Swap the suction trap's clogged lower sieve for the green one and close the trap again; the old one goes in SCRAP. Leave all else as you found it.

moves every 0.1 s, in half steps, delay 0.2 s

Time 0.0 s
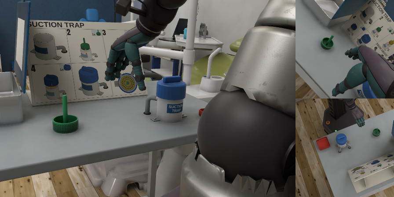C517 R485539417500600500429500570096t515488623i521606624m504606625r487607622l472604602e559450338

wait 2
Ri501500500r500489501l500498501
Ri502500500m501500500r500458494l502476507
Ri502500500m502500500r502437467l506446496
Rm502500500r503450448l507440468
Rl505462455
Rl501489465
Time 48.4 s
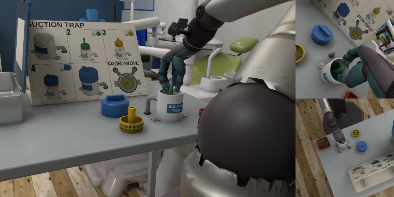C517 R518550456501600497439503579034t515523624i523572625m506572625r490541563l478540556e576471363

R446456451502486501500e489474474
R427476435502482501500l500500501e488476476
R414492425502478501500e487478480
R411498422502478501500e486480483
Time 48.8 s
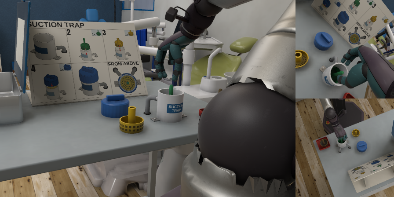C517 R513541453501600498437502577036t515521624i524572625m506572625r490540566l478540558e574467359

R412506424502478501500l501499501
R421518429501480502500
R441542447501486502500
R464562466501492502500
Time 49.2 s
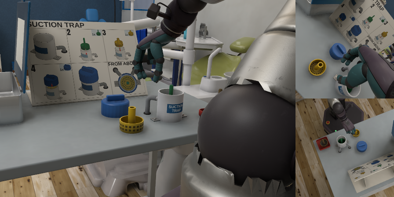C517 R496541438501600500426501567036t515521624i524572625m506572625r490540566l479539559e571463356

R484566485
R495556494
R501532498
R501514498
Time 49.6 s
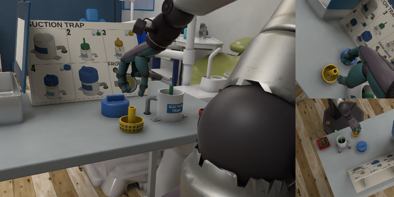C517 R490551432500600500423500563036t515521624i524572625m506572625r490540566l479539560e569464359

hold
hold
hold
R501514498
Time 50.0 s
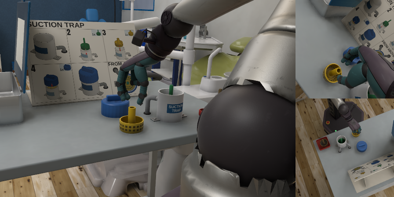C517 R490554432500600500423500563036t515521624i524572625m506572625r490540566l479539560e569464360

R501530496
R501540496
R501538496
R501526498
hold
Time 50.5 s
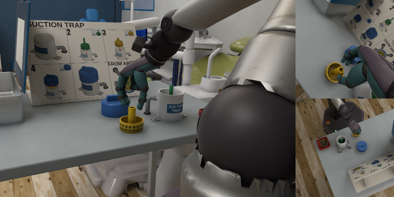C517 R490559432500600500423500563036t515521624i524572625m506572625r490540566l479539560e568466362

hold
hold
Rt500505500i500496500m500496500
hold
Ri500496500m500496500
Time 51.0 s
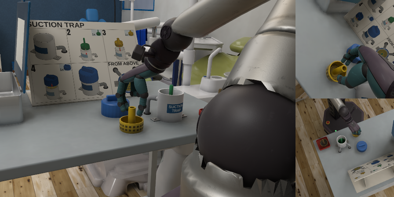C517 R490562432500600500423500563036t515521624i524572625m506572625r490540566l479539560e568466363

Rt500504500i500496500m500496500
Rt500504500i500496500m500496500
Rt500504500i500496500m500496500
Rt500504500i500496500m500496500
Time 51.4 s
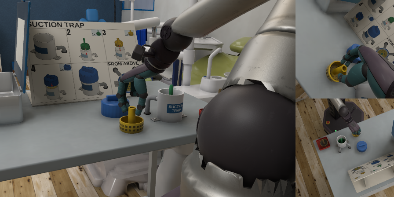C517 R490562432500600500423500563024t515527624i524567625m506567625r490540566l479539560e568466363

Rt500504500i500496500m500496500
Rt500504500i500496500m500496500
Rt500499500i500495500m500496500
Ri500501500m500496500
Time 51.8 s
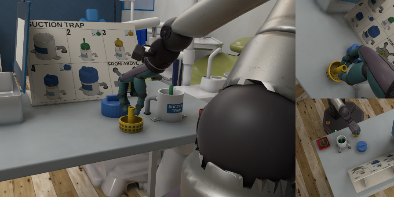C517 R490562432500600500423500563016t515531624i524562625m506562625r490540566l479539560e568466363

Rm500496500
Rt500501500m500495500
Rt500505499i499497499m500500499
R499496498t500507498i499495499m500500499r500500498l500500498
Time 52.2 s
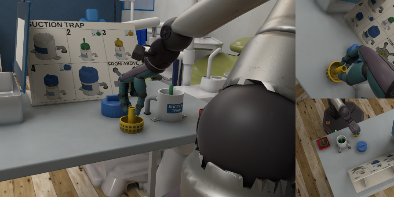C517 R490562432500600500423500563015t515530625i524562625m506558625r490540566l479539560e568466363

R501480498r500500497
R501460498t500505499i500497500m500498499l500500497
R501432498t500504499r500500497e510488472
R501414498r500501498l500501498e512486466
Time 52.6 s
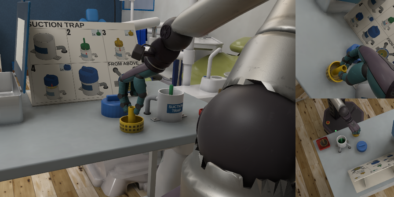C517 R490560432500600500423500563013t515532624i523561625m506559625r490540564l479539558e568465362

R501400498r500501498e509484461
R502398499e507482462
R510400507500502500500e505486468
R522410519500504500500t501505499
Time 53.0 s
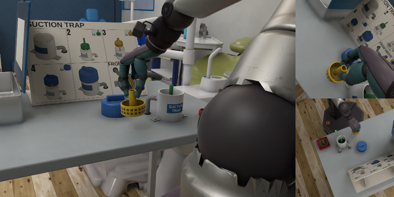C517 R490548432500600500423500564013t515531624i524560626m506558625r490541561l478540556e570463357

R548436541500512500500i499496499m500497499r500501499l500500499
R572464561500518500500i499497499m500498499
R589486574498522499500t500504499
R591496579498522499500
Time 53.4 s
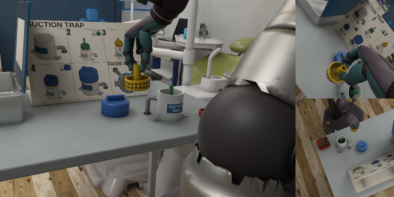C517 R495531437500600501426499567013t515531624i524560626m506558625r490542560l478540555e571461352

R590500577500520500500i500497499e516524523
R584502570502520501500e516526523
R562510552502514501500
R538518532501510498500
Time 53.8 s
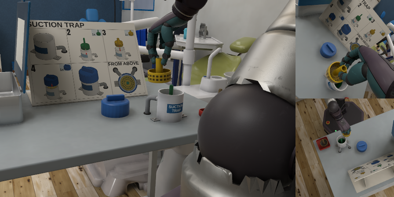C517 R511530451499600500435500576013t515531624i524560625m506558625r490542560l478540555e574465356

R515516513501504498500
hold
hold
hold
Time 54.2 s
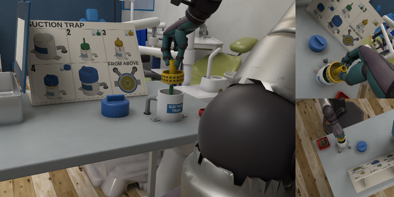C517 R518533457500600500439500579013t515531624i524560625m506558625r490542560l478540555e575467358

R502508499500500508500
R504516501498500514500
R504524501498500514500
R502524501
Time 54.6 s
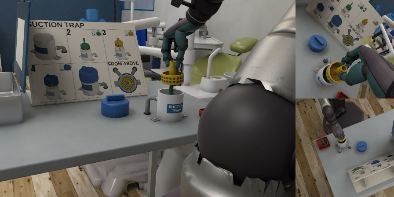C517 R518534457496600499439498580013t515531624i524560625m506558625r490542560l478540555e577469358

R499524498t502505499m500499500r500499500
R499522498
R499516498500500500500
hold
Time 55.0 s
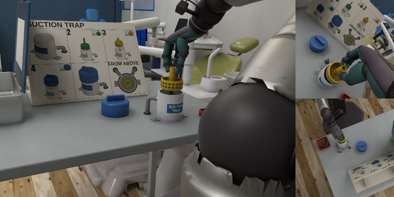C517 R518539457493600499439496579013t516531624i524560625m506558625r490541560l478540554e579472359

hold
hold
R501500496505500504500
R504502495511500505500
R504504493
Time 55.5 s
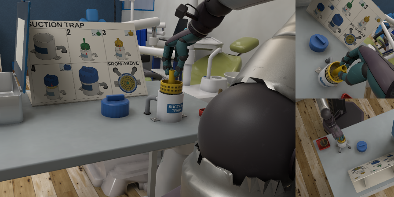C517 R518540457493600499439496579013t516531624i524560626m506558625r490541560l478540554e579472359

R502504494505500504500
R500502494t500504499
R502502494498500499500
R501502498495500496500
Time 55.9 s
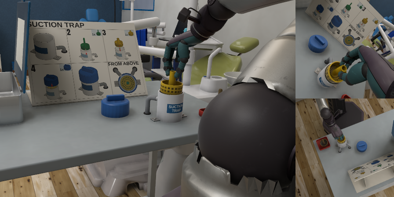C517 R519541456490599503440491579013t516531624i524560626m506558625r490541560l478540554e581473357

R498506501493500494500
R495510503492500493500
R495512503
hold
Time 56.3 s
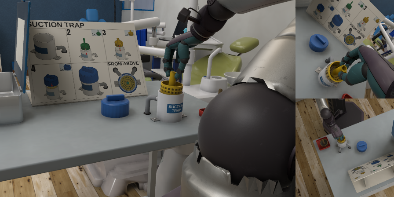C517 R519541457492600501439494579013t515531624i524560626m506558625r490541560l478540554e580472359

R499506498499500498500i499496499m500497499
Rt501504499i499495499r500501499
hold
Rl501500499
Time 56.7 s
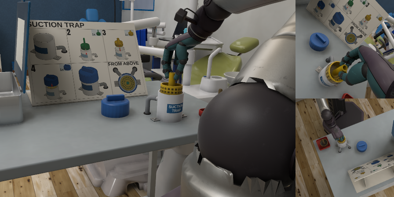C517 R518542457494600499439497580012t515532624i524560626m506558625r490541560l478540554e578472360

R501502496
R501492496
R499484496
R499484496
Ri499497499m500499500
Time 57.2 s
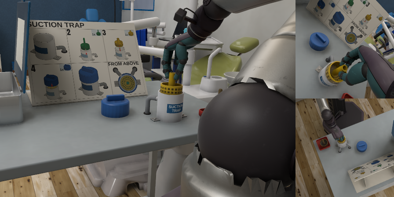C517 R518542457494600498439498579012t515531624i524560626m506558625r490542559l479540554e578472360

Rl500500501
Rr499500501
hold
R499498498502500501500
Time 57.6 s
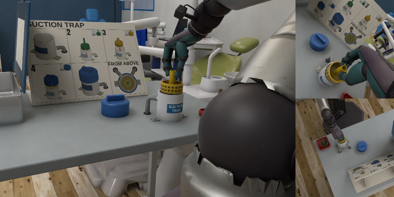C517 R518541457494600498439498580013t516531624i523560626m506558625r490542559l479540554e578471360

R499498496507500504500
R500500494515500506500
R502502494513500506500
R502504494
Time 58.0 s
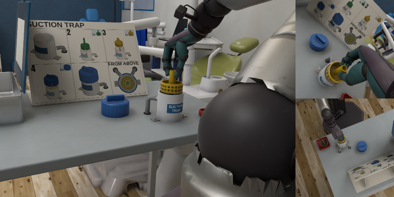C517 R518540457493600501439495579013t516531624i523560626m506558625r490542560l479540555e579471358

R502504494
R502504494
R501504496497500497500
R498506501493500494500
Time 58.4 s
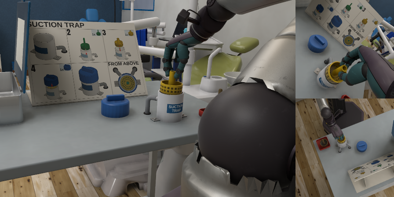C517 R518541456491599505440490579013t516531624i523560626m506558625r490542560l479540555e581472357

R495508503492500493500
R495512503493500494500
Rt500504500m500498499
Ri500495498
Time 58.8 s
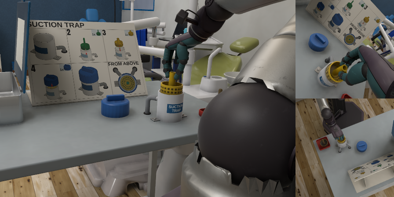C517 R518542457494600502439495579012t516532624i524561626m506558626r490542560l479540555e578471359

Rt500504499r500500499l500500499
hold
Ri499496499
hold
R499492496
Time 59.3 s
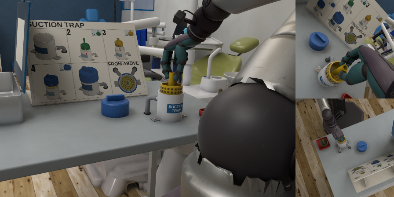C517 R518543457495600501439496579012t515532624i524560625m506558625r490542559l478540554e578471360

R499484496
R499482496e503500497
Rt501504499i499497499
hold
Rr500500501l501500501
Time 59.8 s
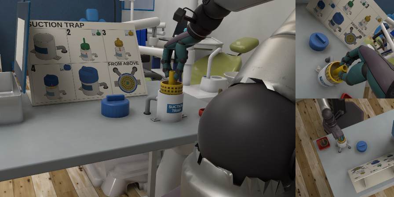C517 R518541457495600501439496579013t515531624i524560625m506558625r490542559l478540554e578471359

hold
hold
R501500496507500504500
R502502494514500508500
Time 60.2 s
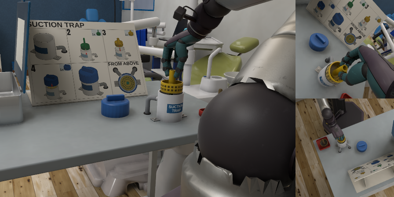C517 R518541457495600501439496579013t515531624i524560625m506558625r490542560l479540555e578471359

R504504495514500508500
R501504496
R501504496
R502504494498500499500
